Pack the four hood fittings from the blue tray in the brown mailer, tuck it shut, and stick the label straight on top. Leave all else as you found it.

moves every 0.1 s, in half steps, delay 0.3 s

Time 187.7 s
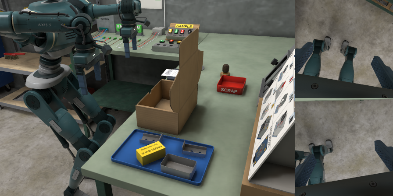C528 R446602466500600500478500403110e371540464 L475605566500600500477500403110e477563640

hold
R500494500 L500494500
R500482500e500482500 L500480500e500482500
R500464500e500464500 L500464500e500464500
R500452500e500454500 L500452500e500454500
R500448500e500454500 L500448500e500452500
R500450500e500454500 L500450500e500452500
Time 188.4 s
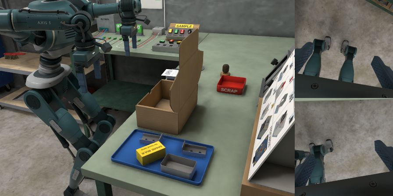C528 R446597466500600500478500403110e371537464 L475600566500600500477500403110e477559640

R500458500e500456500 L500460500e500456500
R500474500e502462499 L500474500e501466502
R500490500
hold
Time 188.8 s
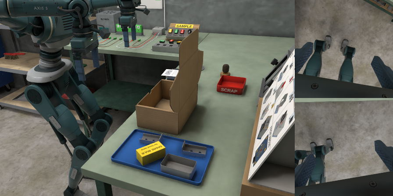C528 R446587466500600500478500403110e371527464 L475590566500600500477500403110e477549640

L500500500
hold
hold
hold
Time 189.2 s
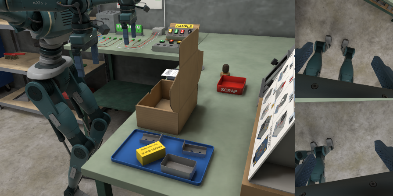C528 R446586466500600500478500403110e371524464 L475589566500600500477500403110e477547640

B502497499
B506493497
B510488495
B514484493
B517480491
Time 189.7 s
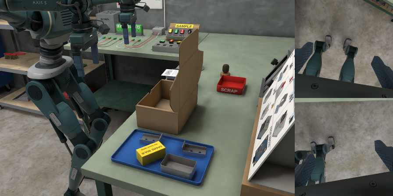C528 R446585466500600500478500403110e371524462 L475588565500600500477500403110e478547638

B520476490
B523472488
B525469487
B527467486
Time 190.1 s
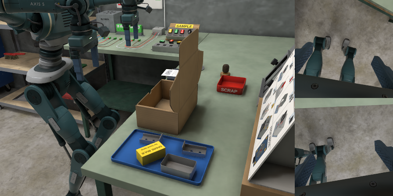C528 R448585455500600500475500403110e373524453 L479588554500600500475500403110e484547626

B529465485
B531464484
B531463484
B531462484
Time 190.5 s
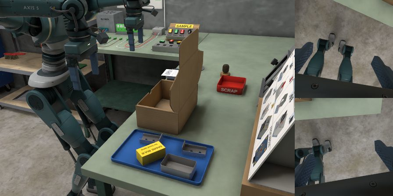C528 R450585436500600500471500404110e375524436 L485588534500600500471500404110e494547605

B531462484
B532462484
B531463484
B529465485
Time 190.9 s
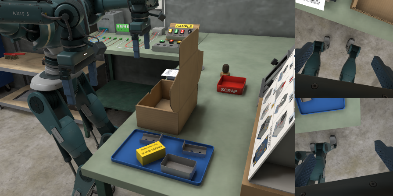C528 R451585414500600500467500406110e376524417 L491588510500600500466500406110e503547580

B527467486
B525470487
B522473488
B520476490
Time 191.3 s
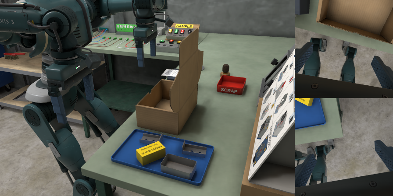C528 R452586392500600500462500407110e377524400 L496588486500600500462500408110e511547556

B517480492
B513484493
B509489495
B506493497
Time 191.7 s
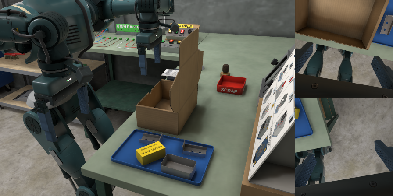C528 R451585376500600500459500409110e377524387 L499588469500600500459500409110e516547539

hold
hold
hold
hold
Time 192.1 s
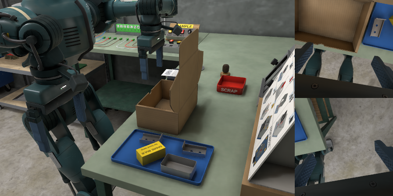C528 R451585370500600500458500409110e377524383 L500588462500600500457500410110e518547534

hold
hold
hold
R495502499500502500500
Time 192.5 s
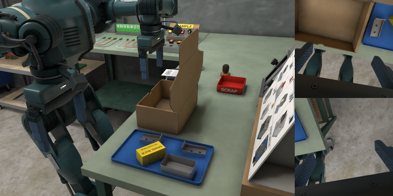C528 R451585370500600500458500409110e377524383 L500588462500600500457500410110e518547534

R491504496502504499500
R487506494502508499500
R481506492503510498500e482512501
R480510493503510498500e478514502
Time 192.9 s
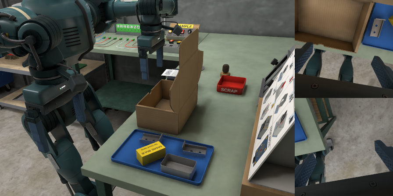C528 R450586370500600501457501410110e376525383 L500588462500600500457500410110e518547534

R478514495503512498500e477522500
R477518497506512499500e474530499
R479522501508512498500e474536499
R483526506508512498500
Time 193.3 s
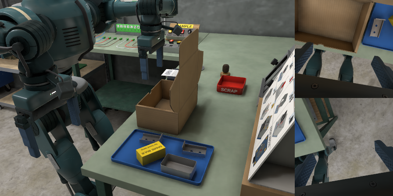C528 R446588369502600503450504414110e371529383 L500588462500600500457500410110e518547534

R487528510510512497500
R493530516511510498500e486548497
R502534522512508497500e494554494
R510534529512506497500e500556493
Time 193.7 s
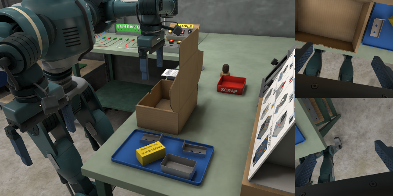C528 R442593370505599509442510419110e366538383 L500588462500600500457500410110e518547534

R521532534511502498500e509556492
R528530539511498498500e519556489
R533528543509496499500e528552488
R539522546506494499500e538546489
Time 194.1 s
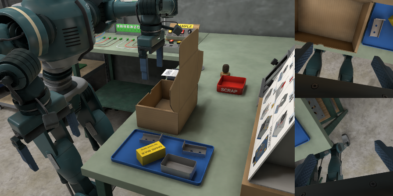C528 R444600376507598518439518423110e367549381 L500588462500600500457500410110e518547534

R546514549504492500500e542538489
R550510552503490501500e551528488
R550504552500488500500e557522489
R549498550497486499500e558516491
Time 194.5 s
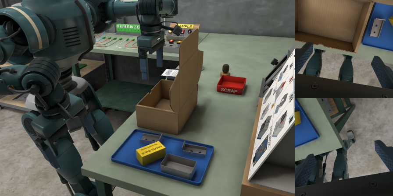C528 R452605386507597523443523421110e374560379 L500588462500600500457500410110e518547534

R547494547496484500500e560506492
R543490544491484501500e561500493
R538488540488486500500e555492495
R533486536488488500500e552488497
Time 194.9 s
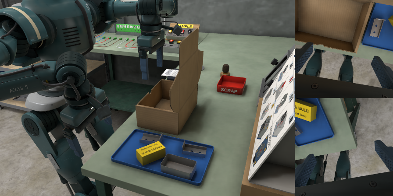C528 R463605397504597522451521415110e387563377 L500588462500600500457500410110e518547534

R529484529487488501500e550482498
R527484526487488501500e547482500
R522484522487490501500e543480502
R519486516488492500500e531478500
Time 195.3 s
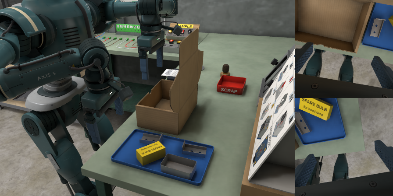C528 R470602405501599513460513409110e399561376 L500588462500600500457500410110e518547534

R514488512488494500500e530480503
R511490510491496501500e525484503
R507494508494496501500e514484501
R505496504496498500500e510490501
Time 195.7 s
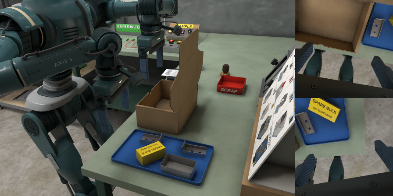C528 R475599408500600504466503406110e406556377 L500588462500600500457500410110e518547534

Re505500501
hold
hold
hold
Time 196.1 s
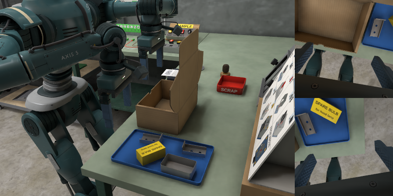C528 R476598409500600500467500406110e409554377 L500588462500600500457500410110e518547534

hold
R510512513500500500460 L509500550500470500460
R518524526500500500460 L519500601500442500460
R522528536500500500460 L526500625500430500460
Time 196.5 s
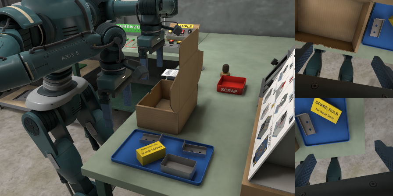C528 R476598409500600500467500405110e409555377 L500588462500600500457500410110e518547534

R521528534499500498460 L523500624500430500460
R520530530500500500460 L521500620501430502460
R520530530500500500460 L521500620501430502460
R520530533500500500460 L522500622501430502460
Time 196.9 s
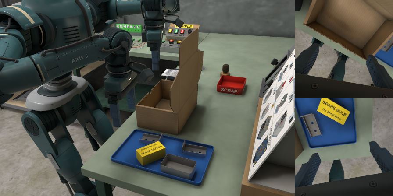C528 R480604416500600500467500406083e415557379 L504588486501600499503499400080e521548558

R520530533499500498460e530510510 L522500622503428501468
R521528532501500497464e531508512 L522500622503428501500
R521528532 L524498621500430500500
R520528533500500500500 L524498621500432500500
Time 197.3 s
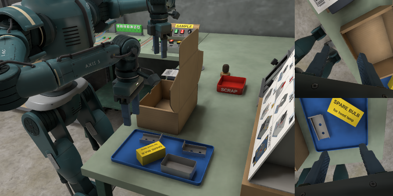C528 R484610423500600500467500406047e422560381 L509589512500600500553500415044e516549585

R519528531 L521502613503436501500
R511518519 L512502570503460501500
hold
hold
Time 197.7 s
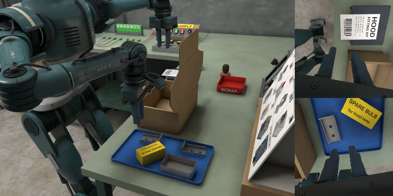C528 R488616430500600500467500406020e428563384 L514589537500600500588500452030e501550610

L501500497500500500500
hold
R504504500
R519528493
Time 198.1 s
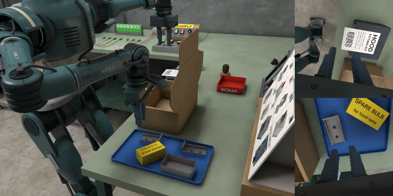C528 R489617430500600500467500406020e429564384 L514589540500600500591500458030e499550612

R532556488500498500500
R531568489
R523566491
R511556496
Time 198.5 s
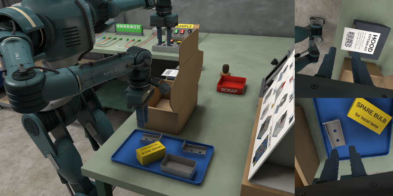C528 R492623429500600500468500405020e431566386 L514589540500600500591500458030e499550612

R503544498
R500524500
hold
hold
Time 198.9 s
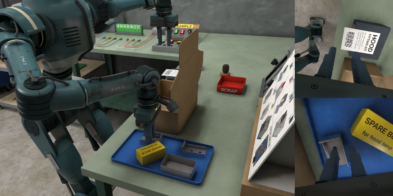C528 R496636428500600500468500405020e432572388 L514589540500600500591500458030e499550612

R500500500500500500480
hold
hold
hold
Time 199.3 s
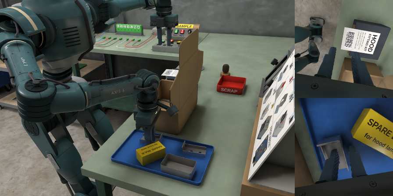C528 R496637428501600500468500405017e432572388 L514589540500600500591500458030e499550612

hold
hold
R500474500e502482496
R498448501500498500500
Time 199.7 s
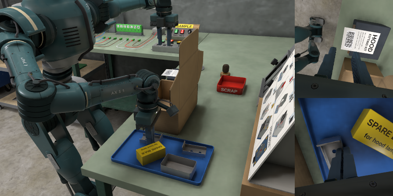C528 R496637428501600500468500405002e432572388 L514589540500600500591500458030e499550612

R493422504500490500500
R486408508500482500500
R482398513500474500500
R484400524501468502500
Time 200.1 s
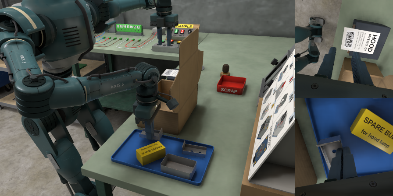C528 R495627428500600500471500404001e432567387 L514589540500600500591500458030e499550612

R500420551501454502500e534462514
R518444580500438500500e559470532
R533478597498432501500e578484551
R541504604498434501500
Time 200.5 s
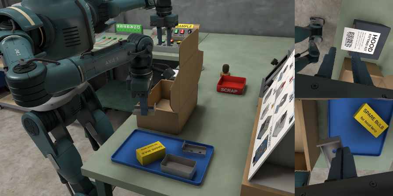C528 R492607434501600500496500400001e434559387 L514589540500600500591500458030e499550612

R545516606500434500500
R546516608502434499500
R544518609500434500500
R545518606500434500500
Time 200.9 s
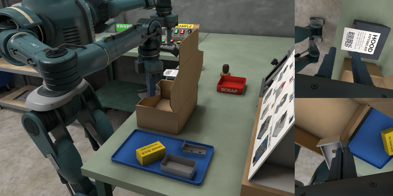C528 R501605456500600500545500411001e451557400 L514589540500600500591500458030e499550612

R545516606500434500500
R541516599502438499500e546496592
R525510562502462499500
R510502520
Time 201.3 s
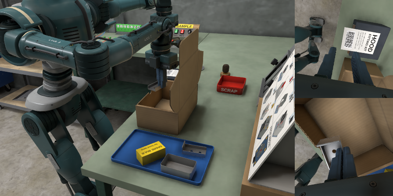C528 R510609479500600500582500443001e465559420 L514589540500600500591500458030e499550612

hold
hold
R500530500
R499562498
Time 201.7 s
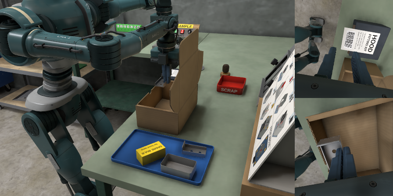C528 R513610487500600500591500458001e468558427 L514589540500600500591500458030e499550612

R500574496 L500500500
R501572497
R500572500
R501568502
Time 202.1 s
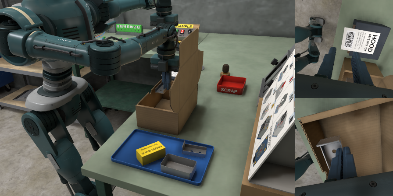C528 R513621487500600500591500458001e467564427 L514589540500600500591500458030e499550612

R502550499
R500532500500500500511
R500514500
hold
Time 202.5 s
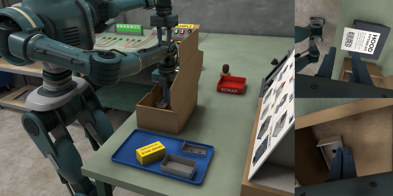C528 R513635487500600500591500458001e466571429 L514589540500600500591500458030e499550612

hold
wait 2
R500454500e506470494
R498408501
R497390499
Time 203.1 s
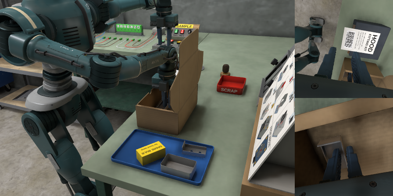C528 R513637487500600500591500458012e466572429 L514589540500600500591500458030e499550612

R495398491500498500500
R484416461500490500500
R467438429498482501508
R456466403498478501500e452480408
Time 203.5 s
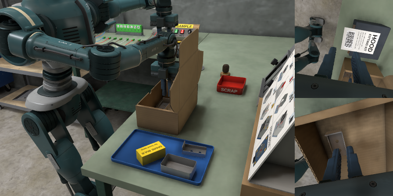C528 R513618487501600500591500458012e467562426 L514589540500600500591500458030e499550612

R450488390500476500500e440490403
R447500385501474502500e429496405
R447500385499472503500 Le498494501
R447500385498472501500
